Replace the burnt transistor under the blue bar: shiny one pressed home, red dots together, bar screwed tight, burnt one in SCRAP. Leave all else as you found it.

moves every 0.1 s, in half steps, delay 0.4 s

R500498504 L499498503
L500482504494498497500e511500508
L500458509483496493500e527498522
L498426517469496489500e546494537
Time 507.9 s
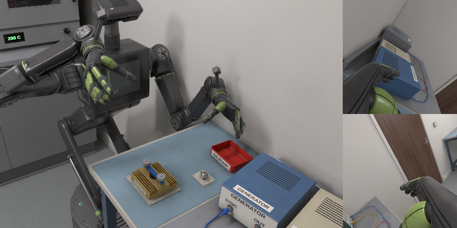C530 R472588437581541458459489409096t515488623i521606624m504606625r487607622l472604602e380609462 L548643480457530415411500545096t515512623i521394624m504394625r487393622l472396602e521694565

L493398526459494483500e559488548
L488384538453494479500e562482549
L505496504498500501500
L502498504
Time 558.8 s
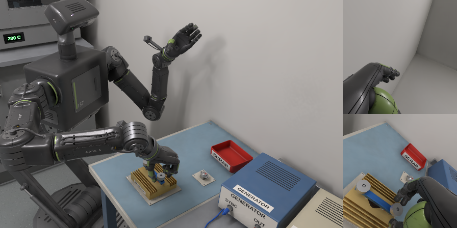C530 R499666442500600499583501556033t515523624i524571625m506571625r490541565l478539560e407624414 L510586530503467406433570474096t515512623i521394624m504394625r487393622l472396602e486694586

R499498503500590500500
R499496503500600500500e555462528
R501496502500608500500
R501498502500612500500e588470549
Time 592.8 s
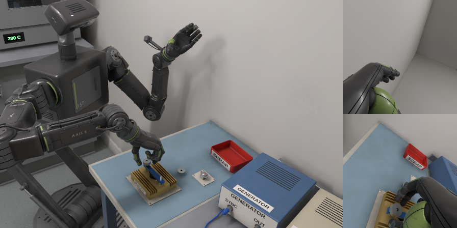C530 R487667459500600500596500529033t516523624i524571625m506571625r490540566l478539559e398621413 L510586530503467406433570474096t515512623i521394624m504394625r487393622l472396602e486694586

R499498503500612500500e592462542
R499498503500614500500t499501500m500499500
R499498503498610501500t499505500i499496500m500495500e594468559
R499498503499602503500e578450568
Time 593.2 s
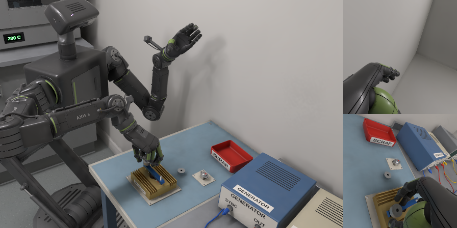C530 R487667459500600500592500461033t516523624i524571625m506571625r490540566l478539559e410614417 L510586530503467406433570474096t515512623i521394624m504394625r487393622l472396602e486694586

R499496503498580501500t500504500i500496500m500495500e551440564
R496496502500552500500t500504500i500496500m500496500e528454546
R496498500500520500500i500496500
R497498499500492500500t501500500i500501500m500499500
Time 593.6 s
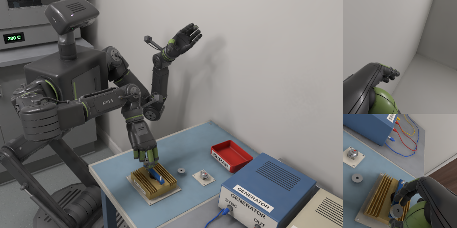C530 R487667459500600500535500406028t515525624i524569625m506568625r490540566l478539559e428605429 L510586530503467406433570473096t515512623i521394624m504394625r487393622l472396602e486694586

R498498501500460500500t501508498i500498499m500496498r500500499l501501499e476496483
R498498501501428502500t501514495i499495498m500494497r500500497l501500497
R498498501500406500500t500512497i499495499m500495498l501501497
R499498498500394500500t500512496m500494498r500500497
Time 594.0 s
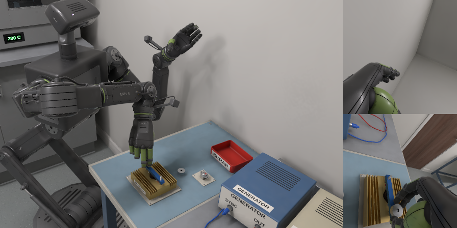C530 R487667459500600499505499400021t515528625i524565625m506565626r490540566l478539559e431599434 L510586531503467406433570473096t515512623i521394624m504394625r487393622l472396602e486694586

R499496498500390500500t500514496i499495499m500493497r500500497l501500498
R499498498500390500500t500518494i499494498m500492497l500500498
R499498498501396497500t500522492i499492497m500490496r500500497l500500498
R500496500501408497500t501524491i499491497m499489496r500500497l500500498e437534474
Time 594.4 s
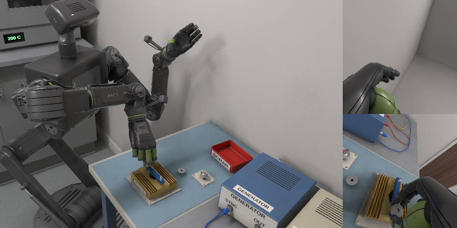C530 R487667459500600500549500413019t516530624i523564624m506564625r490540564l479539557e422600427 L510586531503467406433570473096t515512623i521394624m504394625r487393622l472396602e486694586

R502496499500414500500t501525490i499490497m499488495l500501498
R502496499500416500500r500501497l500501498
R502496499502420499500m500489495
R502496499500420500500t500524491l500501499e510540493
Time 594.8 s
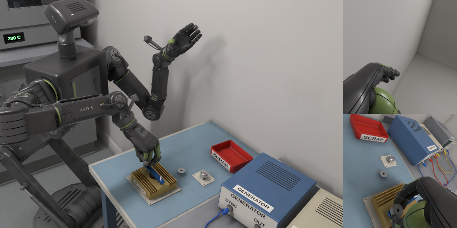C530 R487667459500600500598500482018t516531624i523564624m506563625r490540560l479540554e401611415 L510586530503467406433570474096t515512623i521394624m504394625r487393622l472396602e486694586

R502496499500414500500e531558495
R503498501501408502500t499522492i498490497m500490496r499501499l500501499e549572499
R502498499501402502500t498521492i498491497
R502498499501392502500t498520493m500491496
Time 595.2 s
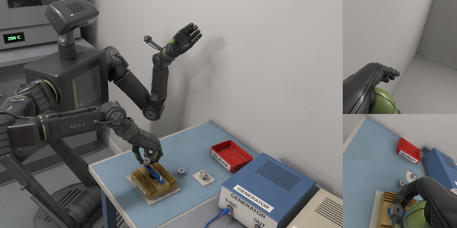C530 R487666459500600499591500542017t517531624i524564625m506563625r490541557l479541552e398618413 L510586530503467406433570474096t515512623i521394624m504394625r487393622l472396602e486694586

R501496502501392502500t498518493i499491497r500502499
R501496502501398502500t498517494r500501499
R501496502501420502500t499509498i499496499m500495499e569498534
R499496503501446502500t501500500i499500500m500499500r500499500
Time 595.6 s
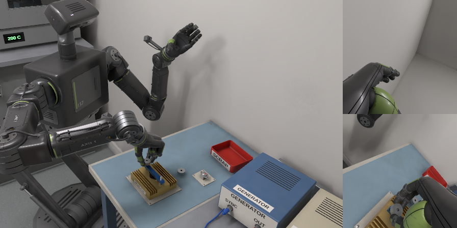C530 R487666459501600499543501590017t517532623i524565625m506564625r490542556l478542551e411629415 L510586530503467406433570474096t515512623i521394624m504394625r487393622l472396602e486694586

R499496503499480503500t500498500i499502500m500502500
R499498503499508503500t500496500i500504500m500504500
R498498501501540502500t499493500i500506500m500505499r500499502l500499502
R496498502500570500500t498493500i500506500m500505500r500499506l500499503e440496471
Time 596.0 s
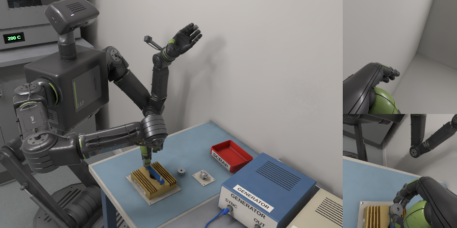C530 R487666459501600500483500599018t516532623i524565625m506564625r490543556l478542551e423630420 L510586530503467406433570474096t515512623i521394624m504394625r487393622l472396602e486694586

R496496502500594500500t499495500i500501500m500503500r500499506l501497504
R496496502500606500500r500499504l501499505
R496498502500606500500r500500502e420484476
R497498504502598499500r500500502l500500503e434472485
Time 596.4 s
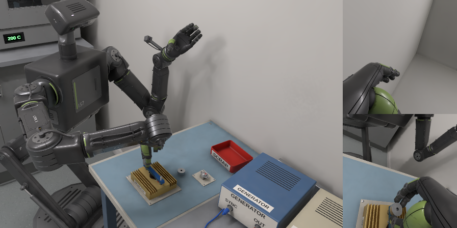C530 R488666459500600500494500600029t516526624i523571625m506569625r490541557l478541552e419629418 L510586530503467406433570474096t515512623i521394624m504394625r487393622l472396602e486694586

R499496503502592499500r500500502
R499496503502590499500t499500501r500500502l500500502
R499498503502588499500r500500502
R500498504499588498500r500500502e502470504
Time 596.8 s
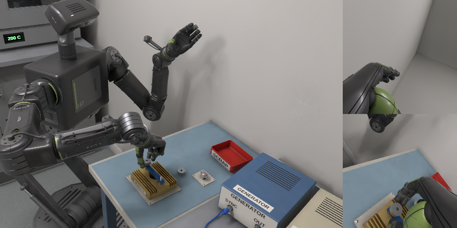C530 R487666459499600499564501577033t516523624i523570625m506571625r490540563l479540557e402626413 L510586530503467406433570474096t515512623i521394624m504394625r487393622l472396602e486694586

R499498503500590500500e522460511
R499496503500592500500
R499498503500600500500
R500498504500610500500e586460536
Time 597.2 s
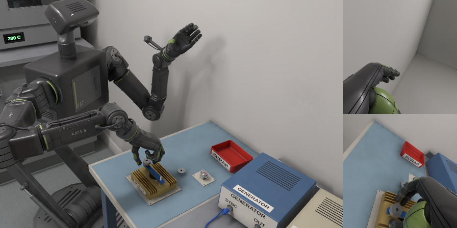C530 R487666459500600500597500522033t515522625i523570625m506571625r490540565l478539559e399621413 L510586530503467406433570474096t515512623i521394624m504394625r487393622l472396602e486694586

R501498502500614500500
R499496503498614501500t500506500i500497501m500495500
R497498504498606501500e586460561
R497498504500594500500t500506499i500496500m500495500e565440570
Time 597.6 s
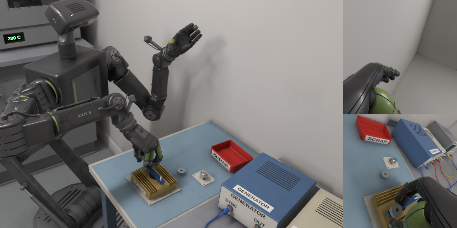C530 R487667459500600500593500463033t515523625i523570625m506571625r490540566l478540559e407615416 L510586530503467406433570474096t515512623i521394624m504394625r487393622l472396602e486694586

R499496503500568500500t500504500i500494500m500495500e540444556
R498498501501542502500t501507498i500496499m500498499r500500499e522464538
R497498499501520502500t502516495i499493498m500494497r500500497l501500498
Rt503523492i499491497m500491496
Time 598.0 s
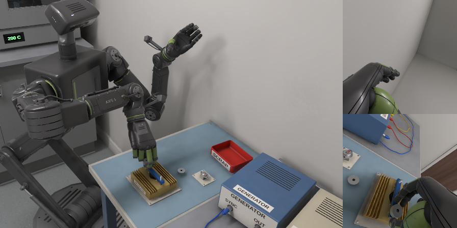C530 R487667459500600500528499404026t515527625i523568626m506567625r490540566l478540559e429603430 L510586530503467406433570473096t515512623i521394624m504394625r487393622l472396602e486694586

Rt502518494i499493497m500494497r500500497l501500497
Rt502519493i499492497m500492497r500500497
R499498498500498500500t503523491i498490496m499491496l500500498
R497498499500488500500t503525491m499490496r500500497l500500498
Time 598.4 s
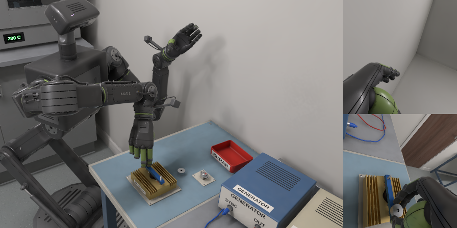C530 R487667459500600500501500400018t515530624i524564625m506564624r490540564l479540558e432599435 L510586531503467406433570473096t515512623i521394624m504394625r487393622l472396602e486694586

R497496499499472498500t503526490i498488496m499489495l500500498
R496496497500446500500m500489496r500501497l500501498
R498496496500418500500e441504456
R498496496500400500500r500501498l500501498
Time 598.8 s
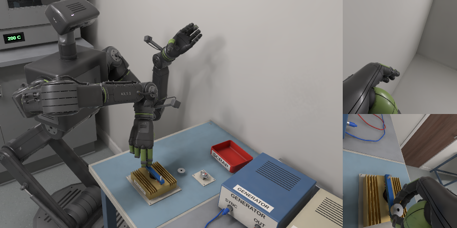C530 R487667460500600500505500400017t515531624i523564624m506564624r490540561l479540555e431599435 L510586531503467406433570473096t515512623i521394624m504394625r487393622l472396602e486694586

R499496498502390499500e408526440
R499498498501388497500t501524491i498490497m500491496r500501498l500501498
R499496498499390498500t501522492m500492497e409540450
R501496497499398498500t501521493i499491498m500493497e424530467
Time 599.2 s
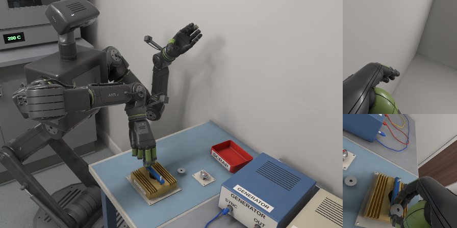C530 R487667459499600500555500417017t516531624i524563624m506563624r490541558l478541553e420600427 L510586531503467406433570473096t515512623i521394624m504394625r487393622l472396602e486694586

R502496499501408497500t500520493r499501499
R502496499501414497500t500519494i499491498
R502498499501418497500t500518494i499492498m500494498
R502498499499420498500t500517495i499493498r500501500
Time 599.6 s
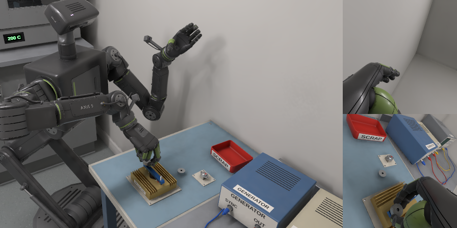C530 R486667459499600500596501472017t516531624i523564625m506563624r490542556l478542551e406606418 L510586530503467406433570474096t515512623i521394624m504394625r487393622l472396602e486694586

R502498499499418498500t500516495m500495498e512552489
R502498499500412500500t500515495e532566492
R502498499500406500500t499514495i498494498m500495498e549568499
R502498499500398500500t499514496
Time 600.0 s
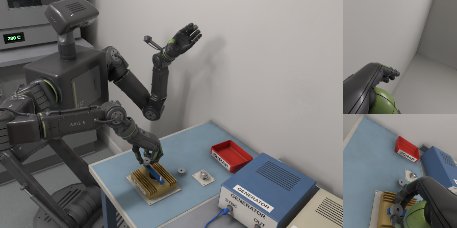C530 R487666459499600499592501540017t515531624i524564625m506564624r490542556l478542551e398614414 L510586530503467406433570474096t515512623i521394624m504394625r487393622l472396602e486694586

R500498500502390499500t499516495i498492498m500494498
R501498502502392499500t500519494i499489497m500492497
R501496502501402502500t500516494i499491497m500493497e587502538
R499496503501428502500t500506498i499497499m500497499
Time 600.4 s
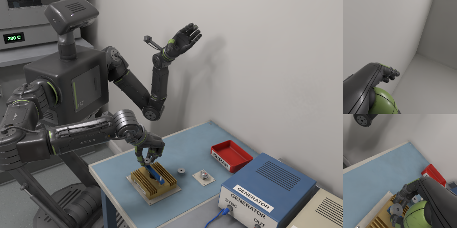C530 R487666459500600499555501584018t516531624i524565625m506564625r490543556l478542551e404624413 L510586530503467406433570474096t515512623i521394624m504394625r487393622l472396602e486694586

R499496503500456500500t500499500i499501500m500501500
R498496501499488498500t500497500i500504500m500503500
R498498501500518500500t500495500i500505500m500505500
R498498501500552500500t499493500i500506500m500506500r500500503l500500502
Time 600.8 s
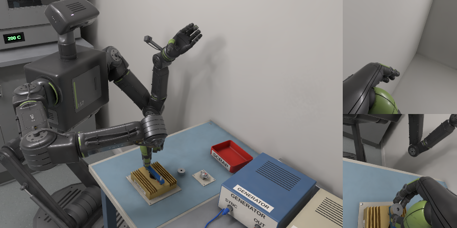C530 R487666459500600500480500598018t515531624i524565625m506564625r490543556l478542551e424628420 L510586530503467406433570474096t515512623i521394624m504394625r487393622l472396602e486694586

R498498501500578500500i500503500m500504500r500499504l500499503e437494470
R496498500500598500500r500496505l501497504
R496498500499608498500r500498505l501498505
R498498501501604497500r500500504l500500503e422478480
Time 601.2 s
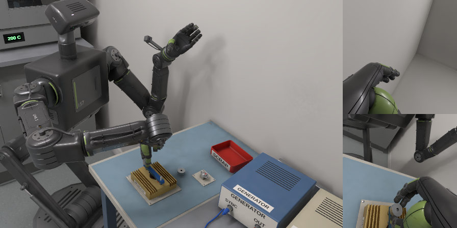C530 R487666459500600500491500600028t516526624i524570625m506569625r490543557l478542551e421628419 L510586531503467406433570473096t515512623i521394624m504394625r487393622l472396602e486694586

R499496503501596497500r500501503l500500503
R499498503502590499500r500500502e457470495
R500498504502588499500r500500502l501499502
R497498504502584499500r500500502
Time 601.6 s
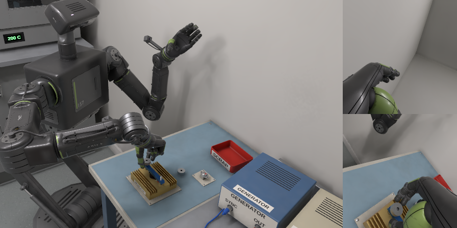C530 R487666459500600499561501579033t515523624i524571625m506571625r490540563l478539557e404625413 L510586530503467406433570474096t515512623i521394624m504394625r487393622l472396602e486694586

R497498504500584500500r500500501e509468509
R499496503500586500500
R499496503500590500500e543462518
R499498503500598500500
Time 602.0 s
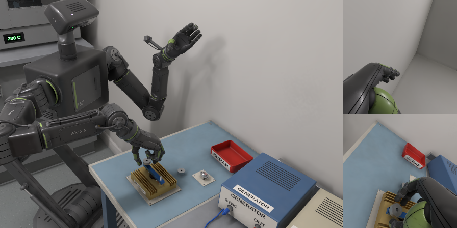C530 R487666459500600500596500527033t515523624i524571625m506571625r490541565l479539559e398620413 L510586530503467406433570474096t515512623i521394624m504394625r487393622l472396602e486694586

R501498502500606500500e583458538
R501498502500610500500
R499498503500612500500t500504500i500496500m500496500e597468558
R497498504500606500500
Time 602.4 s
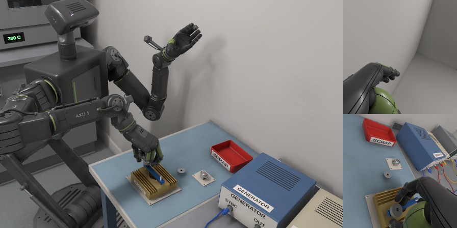C530 R487666459500600500592500461033t515523624i524571625m506571625r490541566l479539559e406612416 L510586530503467406433570474096t515512623i521394624m504394625r487393622l472396602e486694586

R497498504499596503500i500496500e570466561
R497500504499568503500t500503500i500495500m500496500e546458553
R499496503500540500500t500503500m500496500e522464538
R498496501500508500500t500503500i500495500
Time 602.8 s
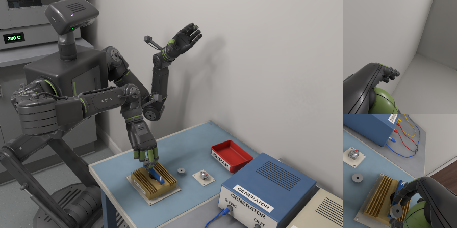C530 R487666459501600500537500407028t515525624i524568625m506568625r490541566l479539559e425605427 L510586531503467406433570473096t515512623i521394624m504394625r487393622l472396602e486694586

R497498499500480500500t500503500i500499500m500496500
R497498499500446500500t500504499i499497499m500498499
R497498499500418500500t501515495i499492497m500494497r500500498l500501498e441504456
R497498499500400500500t502523492i498489496m500491496r500500497l501500497
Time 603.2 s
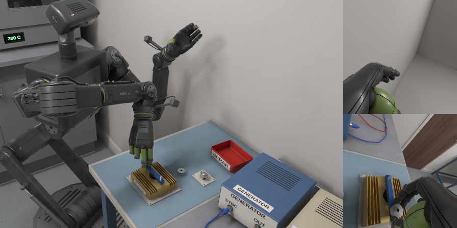C530 R487666459500600499504499400022t515528624i524565625m506565625r490541566l479539559e431599434 L510586531503467406433570473096t515512623i521394624m504394625r487393622l472396602e486694586

R497498499500390500500t502524491i498489496
R499496498500390500500t502525491i498488496m499490496r500500497l501500497e404536442
R499496498502392499500t501524491r500500497
R500496500502400499500l500500498
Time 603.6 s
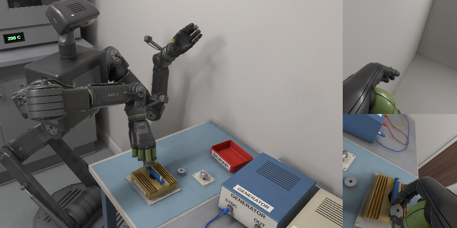C530 R487666459500600500556500417018t516530624i524563625m506563624r490541564l479539558e420600427 L510586531503467406433570474096t515512623i521394624m504394625r487393622l472396602e486694586

R500496500501410497500r500500497l500500498e445534477
R500496500499416498500
R502496499500420500500t500524491i498487496r500501497l500501498
R502496499502420499500
